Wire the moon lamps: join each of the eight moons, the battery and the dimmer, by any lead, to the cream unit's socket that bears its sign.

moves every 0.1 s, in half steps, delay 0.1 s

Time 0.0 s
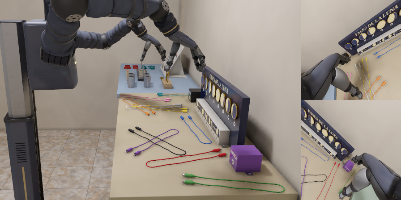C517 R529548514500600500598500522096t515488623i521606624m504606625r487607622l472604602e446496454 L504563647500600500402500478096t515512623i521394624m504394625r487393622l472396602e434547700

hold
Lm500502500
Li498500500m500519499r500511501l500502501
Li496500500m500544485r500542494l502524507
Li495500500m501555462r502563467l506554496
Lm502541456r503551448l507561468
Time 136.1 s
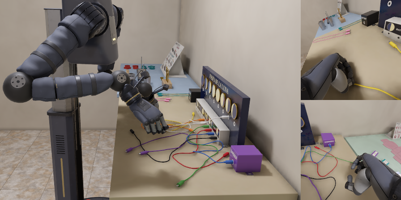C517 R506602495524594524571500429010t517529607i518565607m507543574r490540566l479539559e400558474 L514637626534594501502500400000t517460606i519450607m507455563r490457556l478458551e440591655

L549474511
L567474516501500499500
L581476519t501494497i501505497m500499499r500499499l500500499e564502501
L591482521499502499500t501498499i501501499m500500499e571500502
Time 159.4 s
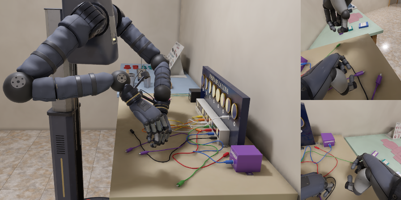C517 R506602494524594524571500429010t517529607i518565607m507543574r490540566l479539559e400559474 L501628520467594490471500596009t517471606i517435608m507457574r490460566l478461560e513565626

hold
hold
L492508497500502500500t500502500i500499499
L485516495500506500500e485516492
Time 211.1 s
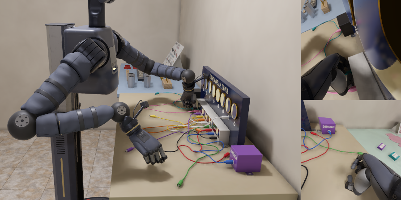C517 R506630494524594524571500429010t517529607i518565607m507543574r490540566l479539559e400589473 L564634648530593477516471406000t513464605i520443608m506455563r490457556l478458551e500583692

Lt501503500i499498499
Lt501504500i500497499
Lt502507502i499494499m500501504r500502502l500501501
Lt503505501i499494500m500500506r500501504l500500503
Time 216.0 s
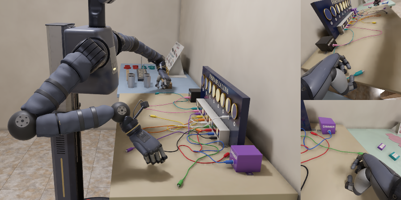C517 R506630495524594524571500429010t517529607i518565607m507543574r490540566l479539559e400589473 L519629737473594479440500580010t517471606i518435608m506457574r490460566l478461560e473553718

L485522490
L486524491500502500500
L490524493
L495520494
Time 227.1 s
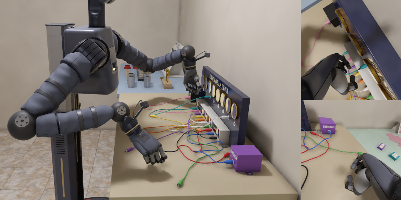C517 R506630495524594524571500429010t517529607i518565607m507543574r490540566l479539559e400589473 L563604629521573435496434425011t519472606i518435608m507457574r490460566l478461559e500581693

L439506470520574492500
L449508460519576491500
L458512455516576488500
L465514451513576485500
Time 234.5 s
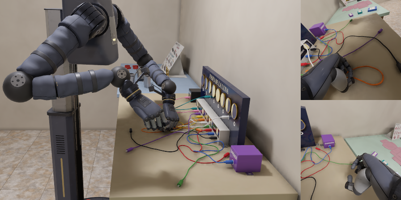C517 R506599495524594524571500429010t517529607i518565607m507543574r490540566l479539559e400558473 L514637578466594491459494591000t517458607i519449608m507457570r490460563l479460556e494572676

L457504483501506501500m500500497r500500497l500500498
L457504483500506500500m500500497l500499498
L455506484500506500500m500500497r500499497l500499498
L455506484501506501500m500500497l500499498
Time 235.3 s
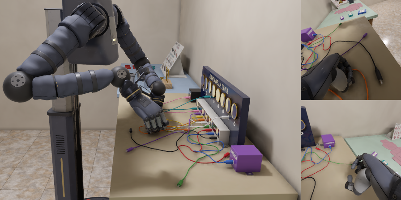C517 R506599494524594524571500429010t517529607i518565607m507543574r490540566l479539559e400558473 L498637571466594494466493594000t517459607i519449608m507456564r490459557l478459551e489576673

L454504489501506501500r499499499
L456506489501504501500r499499499
L461506490501504501500
L468504492501504501500
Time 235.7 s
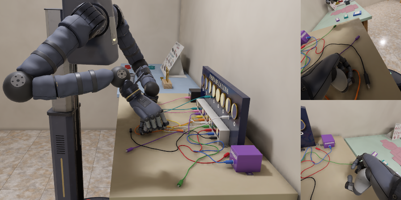C517 R506599495524594524571500429010t517529607i518565607m507543574r490540566l479539559e400558473 L490637569466594496470494595000t517459607i519449608m507455562r490458556l478458551e486578672

L479504495
hold
hold
hold
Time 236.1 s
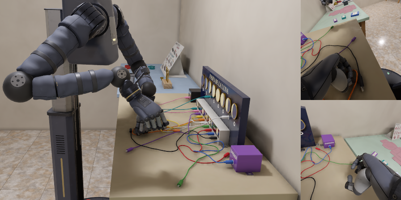C517 R506599494524594524571500429010t517529607i518565607m507543574r490540566l479539559e400558473 L486637568466594496472493596000t517458607i519449608m507455562r490457556l478458551e485579671

L496494501
L501482501
L518470505500498500500
L535466514500494500500
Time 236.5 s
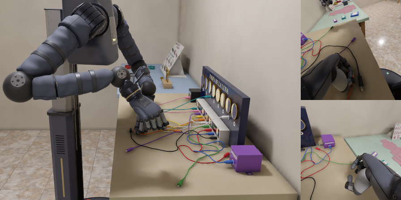C517 R506599494524594524571500429010t517529607i518565607m507543574r490540566l479539559e400558473 L486636568465594497472493596000t517458607i519449608m507455562r490457556l478458551e486579672

L554474523500490500500
L568484529500488500500
L571492529500486500500t501493496i501506496m500500499r500499499l500499499
L567496525500486500500t501497498i501502499m499500500r500499500l500499500
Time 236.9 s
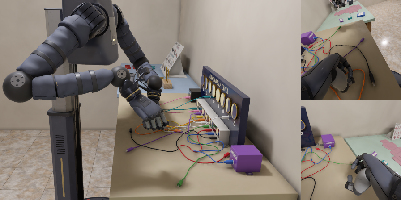C517 R506599494524594524571500429010t517529607i518565607m507543574r490540566l479539559e400558473 L497630572466594494465493594000t517458607i519449608m507455562r490457556l478458551e489575676

L557500520500488500500t501498498i501501499m500501503r500500502l501501502
L549502517500492500500m500501504r500501503l501502503
L536502512500496500500m500501504r500501503l501502503
L525502509500498500500m500500503r500501502
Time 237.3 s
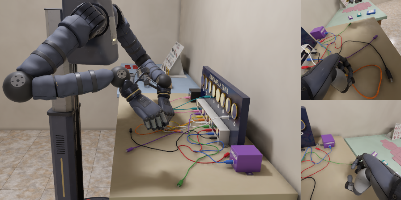C517 R506599494524594524571500429010t517529607i518565607m507543574r490540566l479539559e400558473 L510630577466594491457493590000t517459606i520448608m507456565r490457558l478459552e492571678

L513502505500498500500m500500502r500501502
hold
Li500501499l500500501
hold
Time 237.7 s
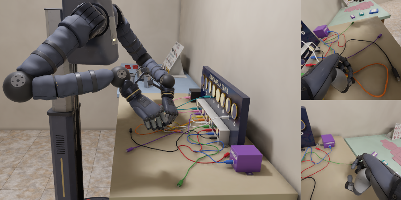C517 R506599494524594524571500429010t517529607i518565607m507543574r490540566l479539559e400558473 L514630578466594491456493590000t517459606i520448608m507456568r490459560l479460554e493571679

L497500500
L492504497500498500500t500498499
L486510497500496500500l501500500
L482518495500492500500
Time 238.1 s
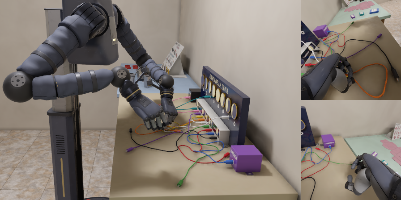C517 R506599494524594524571500429010t517529607i518565607m507543574r490540566l479539559e400558473 L512631578466594490455493589000t517459606i520448608m507456568r490459560l478460555e492571678

L485524495500492500500
L490524495
L496522498500498500500
L497518500t501497498i501504498m500500501
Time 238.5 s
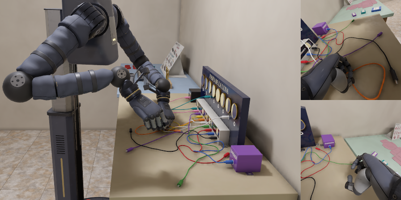C517 R506599494524594524571500429010t517529607i518565607m507543574r490540566l479539559e400558473 L510636577467594489452493587000t517459606i520448608m507456568r490459561l479460555e489574678

L499512501t501493496i501507496m500500499r500500499
L500506500t502492495i501509495m500500498r500499498l500499498
L499504499m500500497r500499497
L490502495500498500500t502492496m500500497l500499498
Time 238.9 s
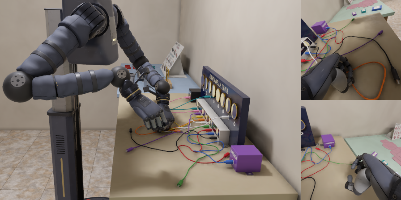C517 R506599494524594524571500429010t517529607i518565607m507543574r490540566l479539559e400558473 L510637577467594489451493587000t516459606i520449607m507456567r490458559l478459554e488574677

L483502491500496500500t502491496r500499498l500499498
L474504484500494500500m500499498r500499498
L468504478500492500500i502508496
L465502475500492500500
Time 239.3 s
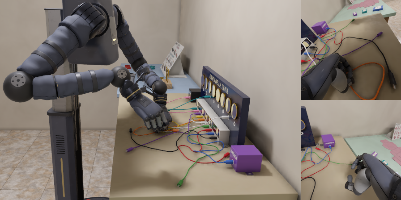C517 R506599495524594524571500429010t517529607i518565607m507543574r490540566l479539559e400558473 L506637574468594487448494585000t516459606i519449607m507455564r490457557l478458551e486576676

L465502475501492501500t503490496m500500499
L468504475501490501500
L467504474500490500500
L467504474500490500500
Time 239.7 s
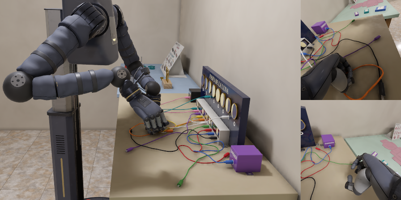C517 R506599495524594524571500429010t517529607i518565607m507543574r490540566l479539559e400558473 L500637569468594485442493581000t516458606i519449608m507455563r490457556l478458551e480581673

L467504471500490500500i502509495
L467504471501490501500
L467504471501490501500
L468504469500490500500
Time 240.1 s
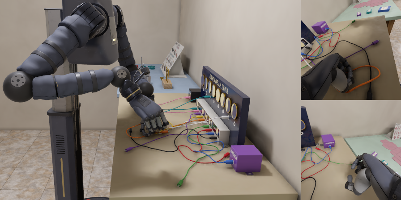C517 R506599495524594524571500429010t517529607i518565607m507543574r490540566l479539559e400558473 L494637563470594483436493577000t516458607i519449608m507455563r490457556l478458551e473585668

L468504469500490500500
L466504469501492501500e471514472
L466504469501492501500e474512472
L470504471
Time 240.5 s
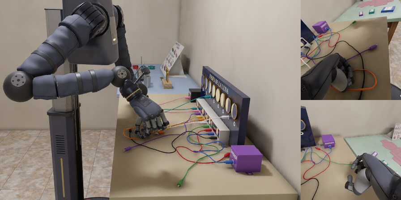C517 R506599495524594524571500429010t517529607i518565607m507543574r490540566l479539559e400558473 L489637557471594481431493572000t516458607i519449608m507455563r490457556l478458551e467588663

L475502477500496500500
L483494485
L496482496
L506466500
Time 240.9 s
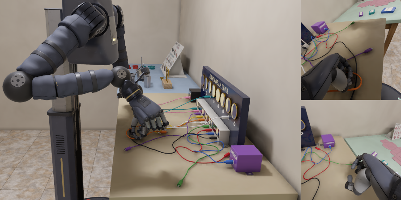C517 R506599494524594524571500429010t517529607i518565607m507543574r490540566l479539559e400558473 L486636553472594480429493570000t516458607i519449608m507455563r490457556l478458551e463590659

L510456502
L511454500
L508456500
L506464500
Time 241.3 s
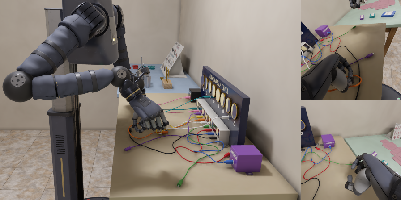C517 R506599495524594524571500429010t517529607i518565607m507543574r490540566l479539559e400558473 L488627553472594480429493570000t516458607i519449608m507455563r490457556l478458551e465590659

L504474499
L503486500
hold
hold
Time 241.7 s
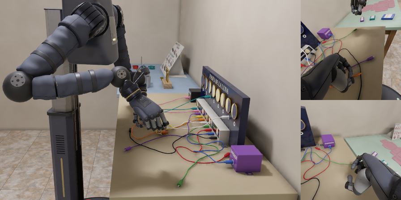C517 R506599494524594524571500429010t517529607i518565607m507543574r490540566l479539559e400558473 L488622553472594480429493570000t516458607i519449608m507455563r490457556l478458551e467590658

L500500500
hold
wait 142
L515500505500504500500
L534500510501508499500t502496496i501503496m500500502r500501502l501501501
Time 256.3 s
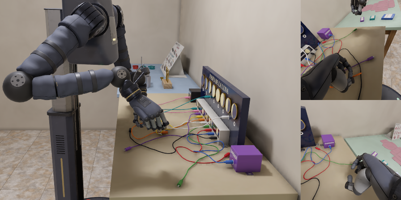C517 R506599494524594524571500429010t517529607i518565607m507543574r490540566l479539559e400558473 L488622553472594480429493570000t516458607i519449608m507455563r490457556l478458551e467590658

L553498516503512494500t501505499i499494499m500501507r500503504l500501503
L566498520503518492500t501512501i498487500m500503509r500502508l501503506
L578500525503524489500t501512502m499501507r500501507l501502507
L588498527503528486500m499499504
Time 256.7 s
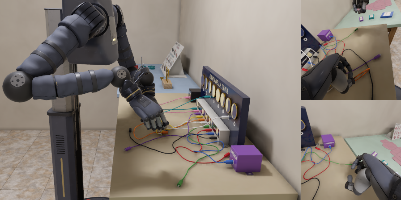C517 R506599494524594524571500429010t517529607i518565607m507543574r490540566l479539559e400558473 L499622557474595485436494576000t517463606i519443607m507457569r490460561l478460554e476587660

L587498528502528487500t500503499m500500502r500500502l500500502e576456522
L578498525500526489500m500500502r500500501l500500501
L567498522502520490500m500500502
L555498517502514493500
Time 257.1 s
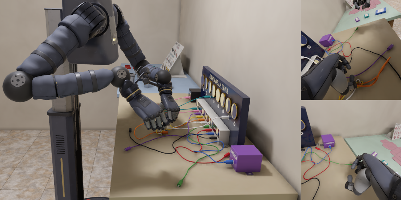C517 R506599494524594524571500429010t517529607i518565607m507543574r490540566l479539559e400558473 L518622563480598491452498588009t518471607i518436608m506457573r490460565l479461559e492578665

L541500511500510494500
L529500508500506497500
L515500505
hold
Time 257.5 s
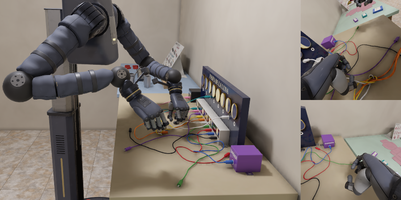C517 R506599494524594524571500429010t517529607i518565607m507543574r490540566l479539559e400558473 L528622566484598493460500592010t517471606i517435608m506457574r490460566l479461560e498574666

hold
hold
hold
hold
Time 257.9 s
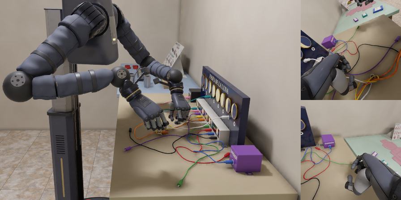C517 R506599494524594524571500429010t517529607i518565607m507543574r490540566l479539559e400558473 L528622566484598493460499592010t517471606i517435608m506457574r490460566l479461560e498574666

Lt500503505i499496506
Lt500514514i497483515
Lt501526518i497469516
Lt499534512i499466508
Lt499528503
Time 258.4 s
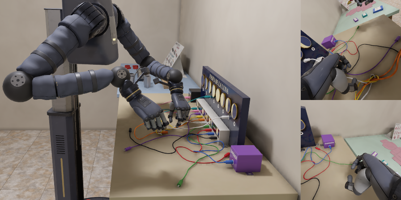C517 R506599494524594524571500429010t517529607i518565607m507543574r490540566l479539559e400558473 L528622566484598493460499592032t518484620i514417624m506456574r490460566l479461560e498574666

Lt497516498i501491498
hold
hold
Li500497499
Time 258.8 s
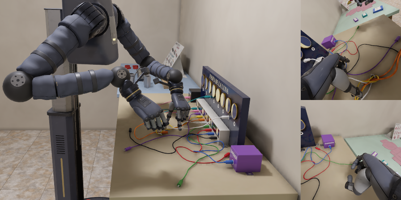C517 R506599494524594524571500429010t517529607i518565607m507543574r490540566l479539559e400558473 L528622566484598493460499592070t516511623i515397625m506456574r490460566l479461560e498574666

hold
L500500500499502499500t500488501i500507500
L497500500t500483501i500512501
L496500498497502497500t500485501i500513501
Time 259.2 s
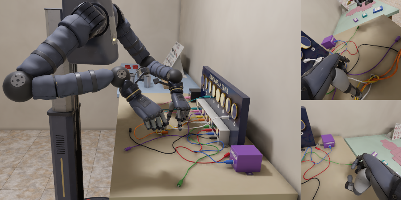C517 R506599494524594524571500429010t517529607i518565607m507543574r490540566l479539559e400558473 L528622566484598493460500592067t515509624i515398625m506456574r490460566l479461560e498574666

L496498498497502497500t500487500i500512500
L496500498499502496500t500486500i500511500
L496500498499502496500t500487500i500510500
L494500497497502497500t500489500i500511500
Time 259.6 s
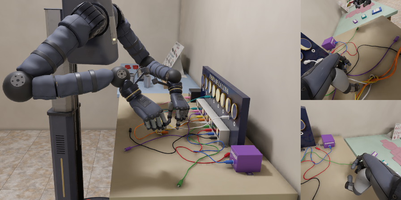C517 R506599494524594524571500429010t517529607i518565607m507543574r490540566l479539559e400558473 L527622566486599492462502592039t515490624i515416626m506456574r490460566l479461560e497574666

L494498497497502497500t500491500i500512500
L496498498497502497500t500492500i500513500
L496500498497502497500t500492500i500506500
L496500498499504496500t500497500i500505500
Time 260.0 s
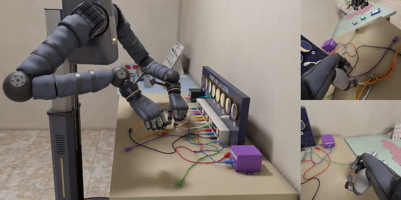C517 R506599494524594524571500429010t517529607i518565607m507543574r490540566l479539559e400558473 L526622565488599490463505593019t515477624i515430626m506457574r490460566l479461560e496574667

L496500498499504496500t500497500
L496498498497502497500t500498499i500507499m500500499
L494500497497502497500t500498500i500501500m501500500
L494500497497502497500m500500501
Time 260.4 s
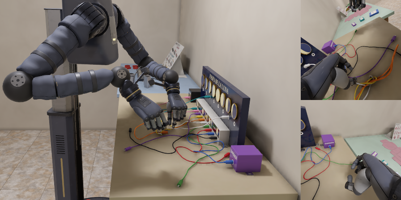C517 R506599494524594524571500429010t517529607i518565607m507543574r490540566l479539559e400558473 L525622564491599489466507594012t515472624i515435626m506457574r490460566l479461560e496574668

L494498497497502497500i500498500m500500501
L496498498497502497500
L496500498499502496500
L496500498499502496500
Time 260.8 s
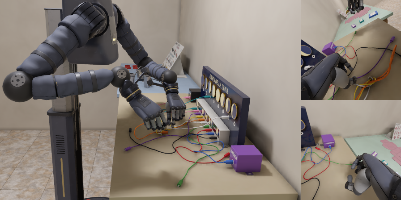C517 R506599494524594524571500429010t517529607i518565607m507543574r490540566l479539559e400558473 L525621564493599487467510594011t515471624i515435625m506457575r490460566l479461560e495575668

L496500496497502497500
L497502497497502497500
L497506500
L499512501
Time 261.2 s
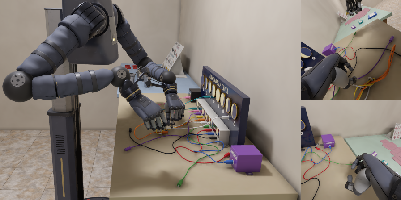C517 R506599494524594524571500429010t517529607i518565607m507543574r490540566l479539559e400558473 L524622563496599486469512594011t515471624i515435625m506457575r490460566l479461560e494575668

L499518501
L499522501
L500522503
L500522506
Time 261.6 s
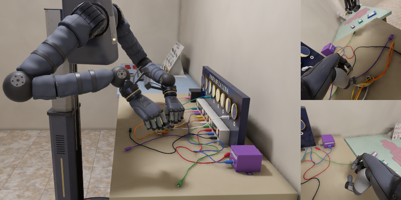C517 R506599494524594524571500429010t517529607i518565607m507543574r490540566l479539559e400558473 L524625563496599486469512594011t515471624i515435625m506457575r490460566l479461560e493576668

L497518508
L495514513
L495508518
L494506522
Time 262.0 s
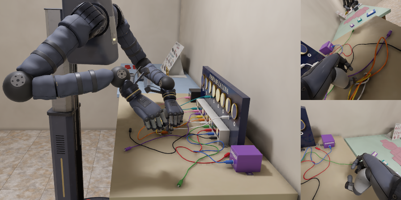C517 R506599494524594524571500429010t517529607i518565607m507543574r490540566l479539559e400558473 L523629565496599486469512594010t515471624i515435625m506457575r490460566l479461560e492576669

L494508522t500501500
L494510520
L495512515t499503500
L497514511t499505501
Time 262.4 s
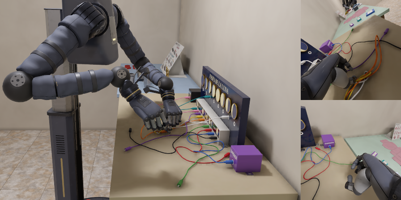C517 R506599494524594524571500429010t517529607i518565607m507543574r490540566l479539559e400558473 L522631569496599486469512594008t516469624i515435625m506457575r490460566l479461560e490575673

L497514508
L497514508t499509502
Lt499511502
Lt499513503
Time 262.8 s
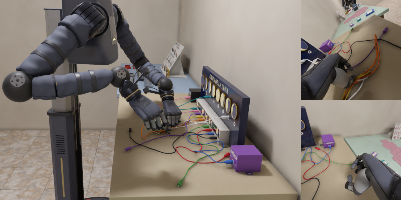C517 R506599494524594524571500429010t517529607i518565607m507543574r490540566l479539559e400558473 L521631570496599485469513594004t515465623i515435625m506457575r490460566l479461560e489575674

Lt499515503
Lt499516503
Lt499517503
L498508507t499521503i499498500
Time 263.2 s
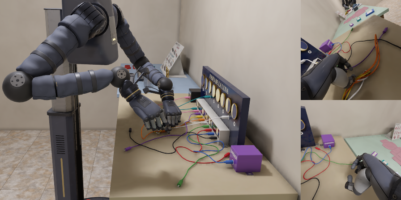C517 R506599494524594524571500429010t517529607i518565607m507543574r490540566l479539559e400558473 L521631570496599485469513594004t515465623i515435625m506457575r490460566l479461560e489575674

L497496508t499522503
L501480510500502500500t500520502i500498500
L507468516500506500500
L511464517500508500500t501505500
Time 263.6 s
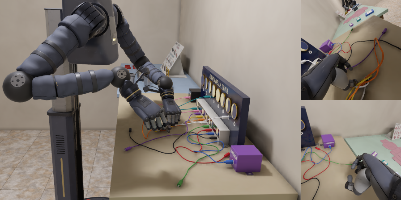C517 R506599494524594524571500429010t517529607i518565607m507543574r490540566l479539559e400558473 L521629572496599486470512595022t514483626i515434625m506456575r490460566l479461560e490574675

L512476519501508501500t501499500
L511488514t501496499
L505496506499502501500t501494499
L501498501t500493499
